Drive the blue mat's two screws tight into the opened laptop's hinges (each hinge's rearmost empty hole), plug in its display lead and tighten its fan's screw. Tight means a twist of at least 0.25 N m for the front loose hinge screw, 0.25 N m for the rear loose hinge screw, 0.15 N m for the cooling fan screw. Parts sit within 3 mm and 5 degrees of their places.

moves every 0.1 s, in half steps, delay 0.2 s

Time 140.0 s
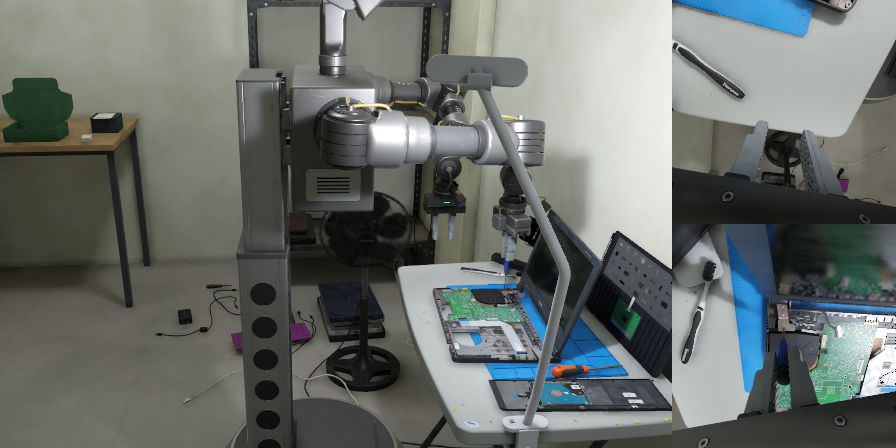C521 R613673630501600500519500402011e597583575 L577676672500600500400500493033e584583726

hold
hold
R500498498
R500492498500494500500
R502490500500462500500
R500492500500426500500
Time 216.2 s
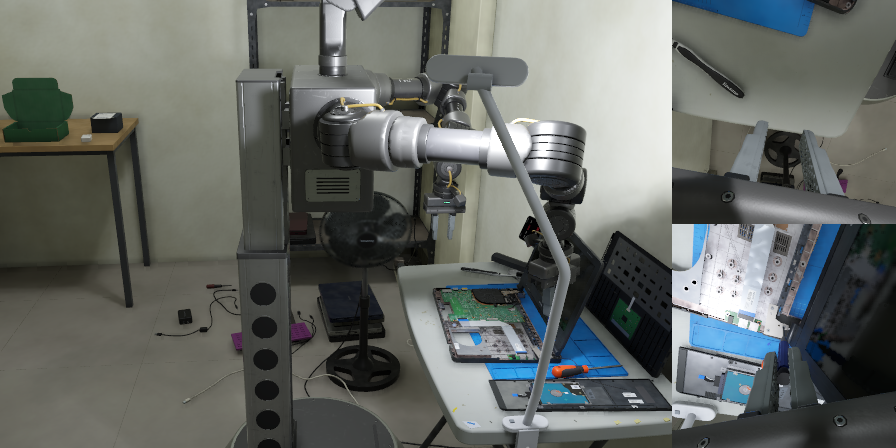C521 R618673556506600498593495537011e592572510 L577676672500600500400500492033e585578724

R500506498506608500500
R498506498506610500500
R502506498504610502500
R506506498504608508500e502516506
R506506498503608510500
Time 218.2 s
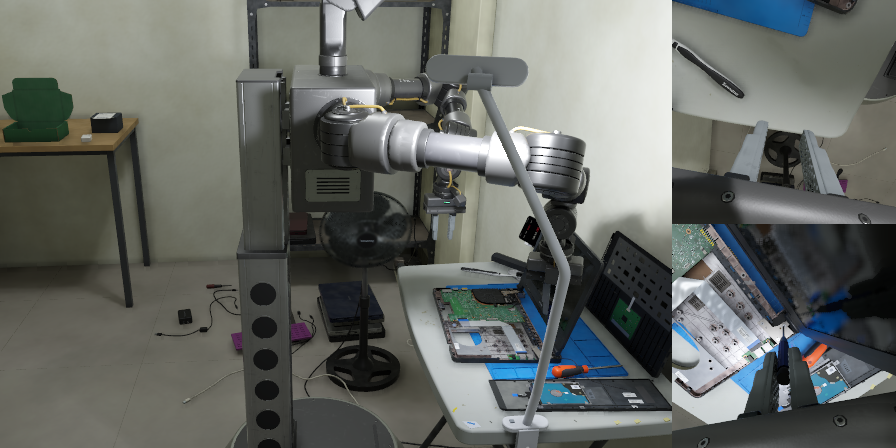C521 R618672556505600498598495479011e591574510 L577676672500600500400500492033e585578724

R498500500494394498500
R500498502496394500500
R502500502496394504500
R506500500496402504500
R504506500496436504500e505488510
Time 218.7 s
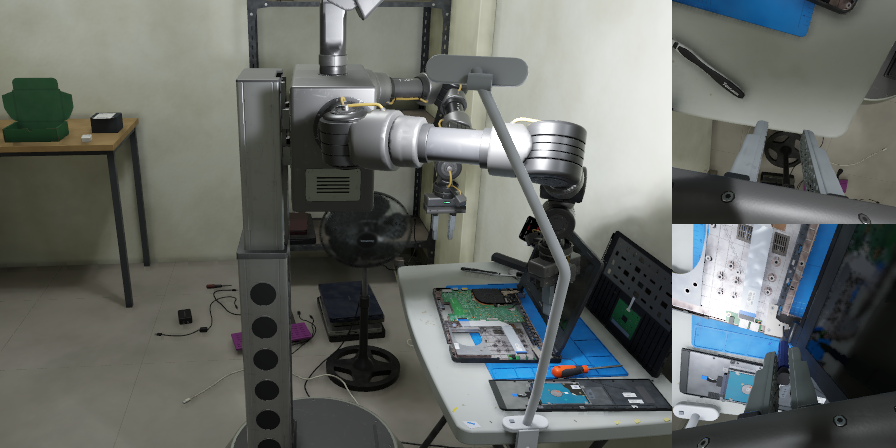C521 R618672556506600499575496566011e592570511 L577676672500600500400500492033e585578724

R500510500498480500500
R498508500502536498500
R496506500504580496500
R496506498506602496500
R498506498506608498500e495520490
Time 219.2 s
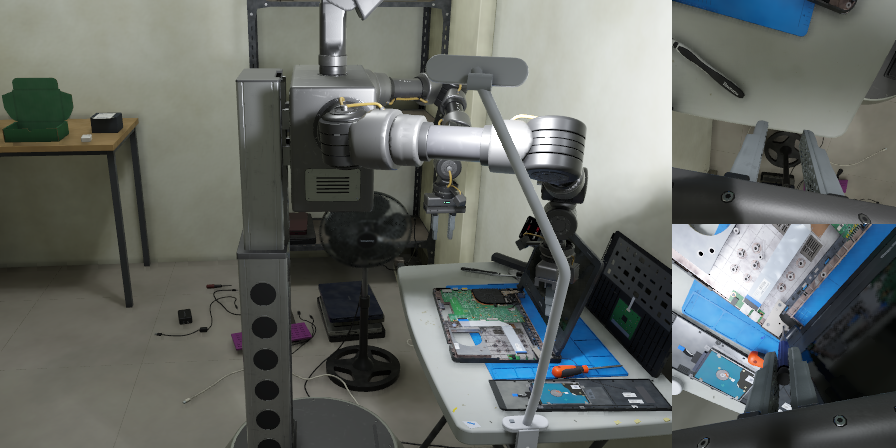C521 R618673556506600498573497568011e592571511 L577676672500600500400500492033e585578724

R500506498506608500500
R500506500506608502500
R500506498506608500500e498520494
R498506498506610500500
R502506498506608502500
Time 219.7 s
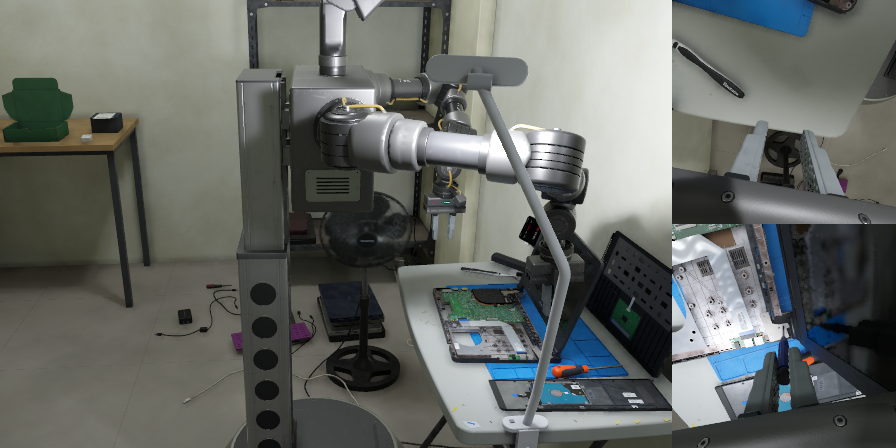C521 R618673556505600498598495482011e591575510 L577676672500600500400500492033e585578724

R504506498504608506500
R506506498502610508500e500516504
R506506498502610508500
R504506498500610504500
R502506498500602502500
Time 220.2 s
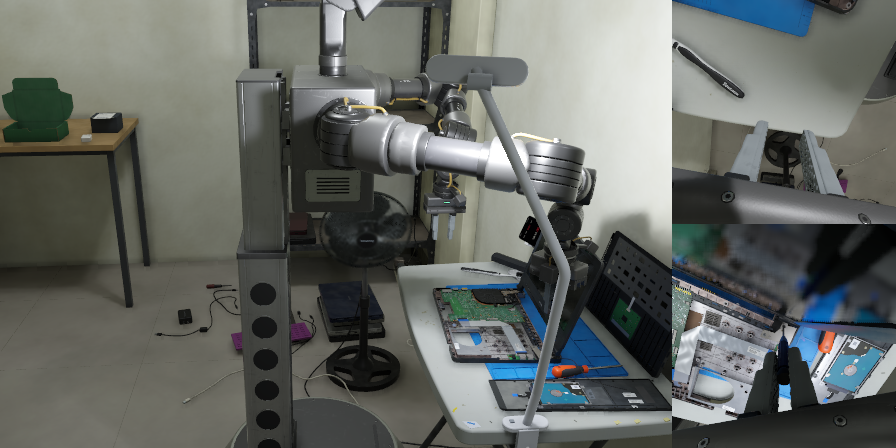C521 R619673556499600499545500411011e591579510 L577676672500600500400500492033e585578724

R500506498500566500500
R500506498500530500500
hold
hold
R500498498
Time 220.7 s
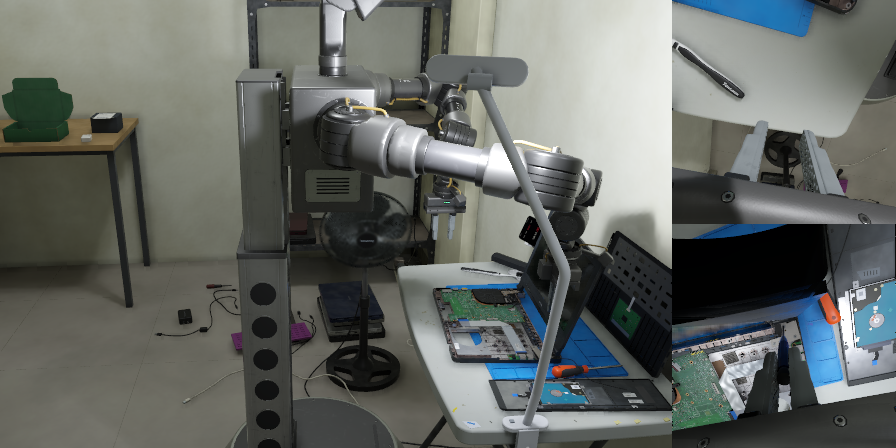C521 R619673557498600500499500400011e591582509 L577676672500600500400500492033e585578724

R500492498500496500500e502484502
R500488498500462500500e504460506
R498488500500426498500e506458508
R496490500500404498500e506470504
R496490500498402496500e502480500
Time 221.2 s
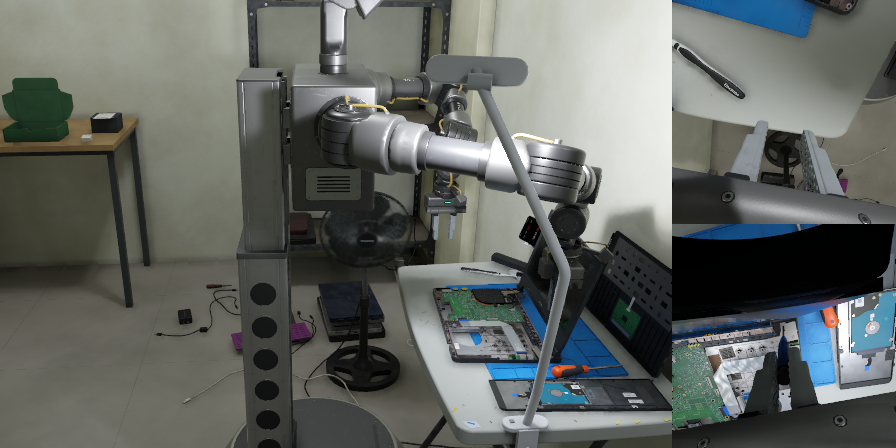C521 R619671556498600500524500403011e591576510 L577676672500600500400500492033e585578724

R494492498498400492500e498476500
R492492500498402492500e497484490
R494490500496402494500
R498492500494400498500
R502492502494400500500
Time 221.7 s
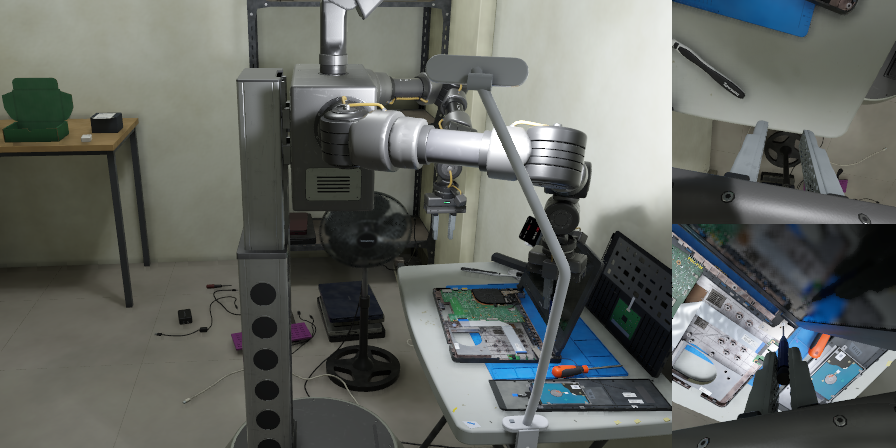C521 R618669556504600499589495455011e591572509 L577676672500600500400500492033e585578724

R504492504496408500500
R504494502498438500500
hold
hold
hold
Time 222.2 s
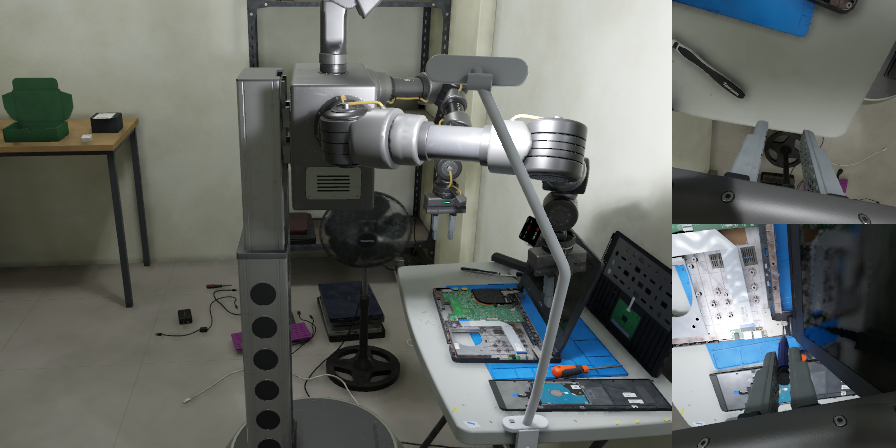C521 R619668557505600499599495515011e591569510 L577676672500600500400500492033e585578724

R496506500496468498500
R494512498494438498500
R496514498494420500500
R502514500494420502500
R504514500496418502500e505492512
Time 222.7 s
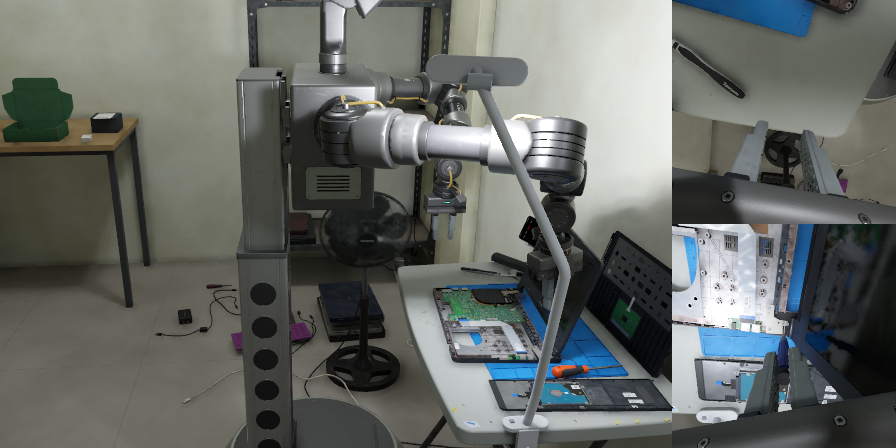C521 R618670556507600498588495548011e592569510 L577676672500600500400500492033e585578724

R504514502496424502500
R502514500498450502500
R500514500500486502500
R498508500502538498500
R496506500504580496500
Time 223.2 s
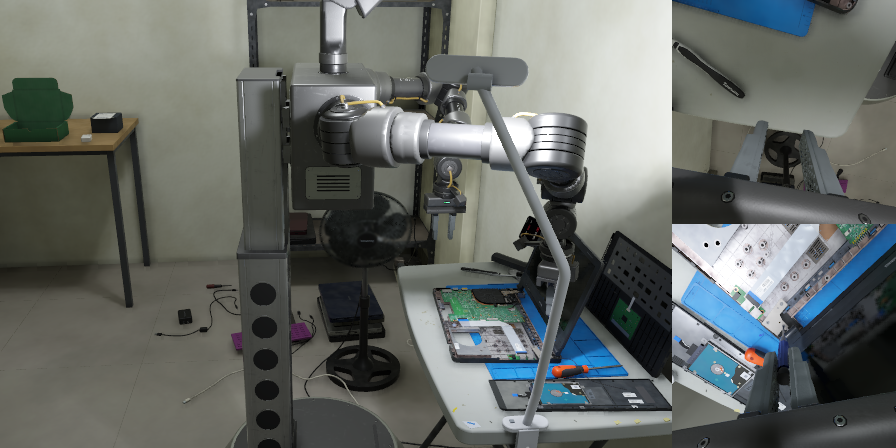C521 R619673556505600498554499584011e593569513 L577676672500600500400500492033e585578724

R496506498506604496500
R498506498508608498500e497518490
R500506498506608500500
R500506498506608502500
R500506498506608500500
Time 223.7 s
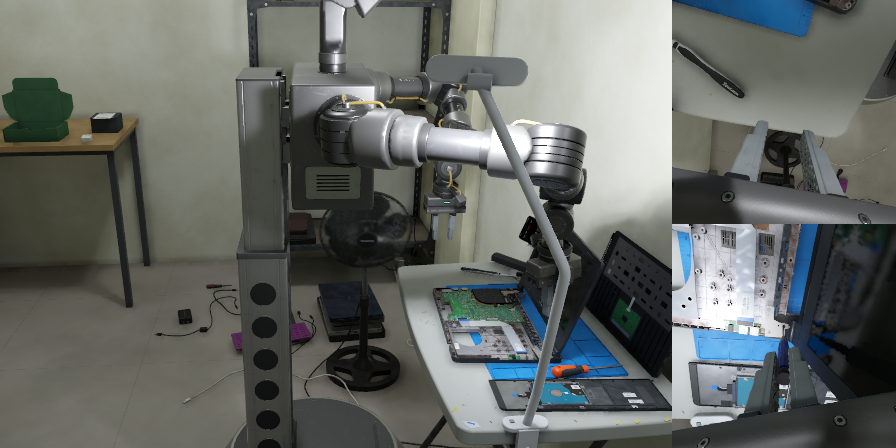C521 R618673556506600497598494519011e592573511 L577676672500600500400500492033e585578724

R498506498506608500500
R500506498506610502500e498518496
R504506498504610506500
R506506498502610508500
R506506498502608508500
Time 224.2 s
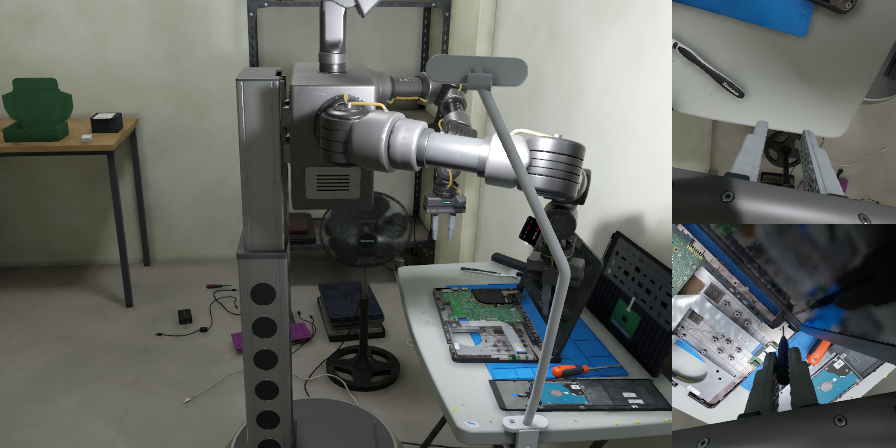C521 R618673556502600498574497433011e591577510 L577676672500600500400500492033e585578724

R504506498502608504500e498520498
R502504498500602502500
R500500498500568502500e498502496
R500494498500524500500e502486500
R498494498500466500500e504474504
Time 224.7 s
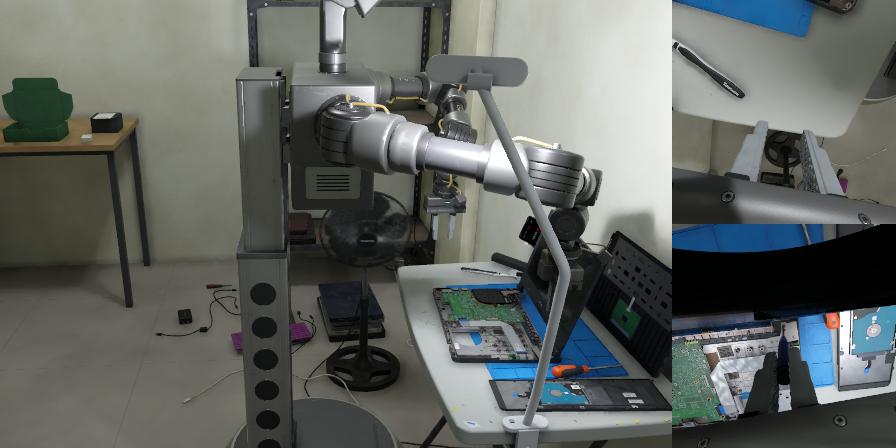C521 R619673557497600500501500400011e591581510 L577676672500600500400500492033e585578724

R498496500500422498500
R496498500498398496500e504478508
R496498500498394494500
R494500500496394492500
R492502500496394492500
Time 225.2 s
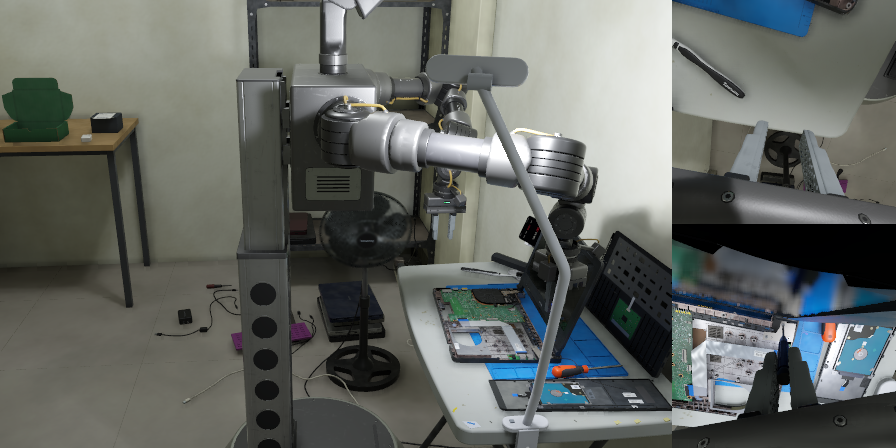C521 R619672556500600498558498418011e592575511 L577676672500600500400500492033e585578724

R498498500496396496500
R502498500494396500500
R500500500494394500500
R498500500494394498500
R500500500494394500500e502478506
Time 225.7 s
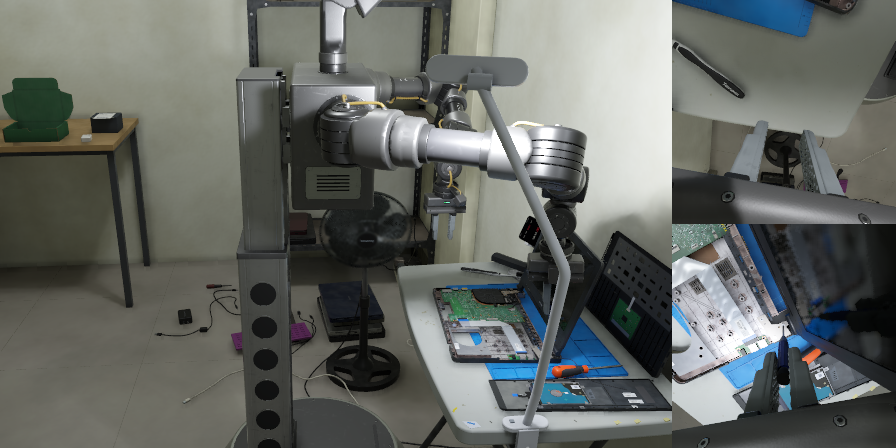C521 R618672556505600497600495497011e592572511 L577676672500600500400500492033e585578724

R502498500494394502500
R502498502494394504500
R504500502496400504500
R502506500498434502500
R502510500500480500500
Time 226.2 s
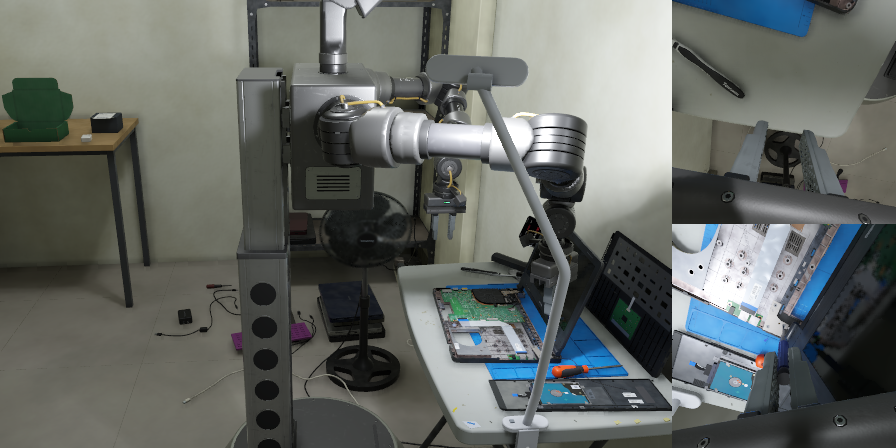C521 R619672556506600498563498578011e593568513 L577676672500600500400500492033e585578724

R498508498502536498500e500508500
R496506500504580496500e500510500
R496506498504604496500
R498506498506608498500
R500506498506608500500
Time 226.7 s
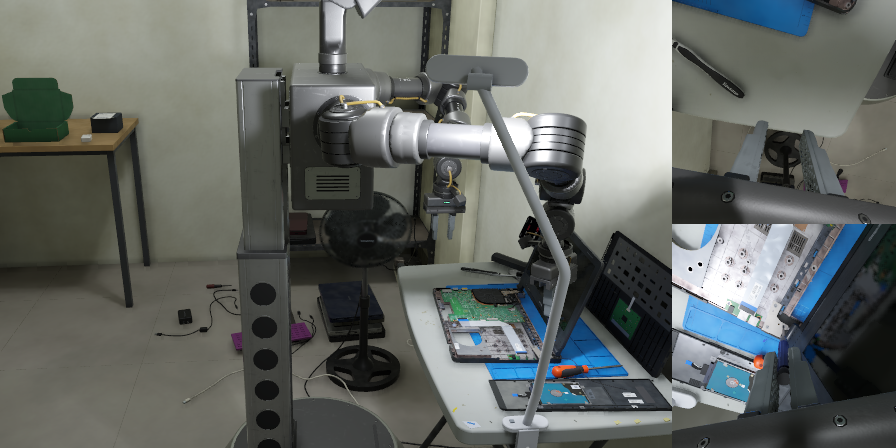C521 R618673557507600497584495553011e592569512 L577676672500600500400500492033e585578724

R500506498506608502500
R500506498506610502500e498520494 Le500498500
R498506498506608500500
R500506498506608502500e500514498
R502506498504608506500
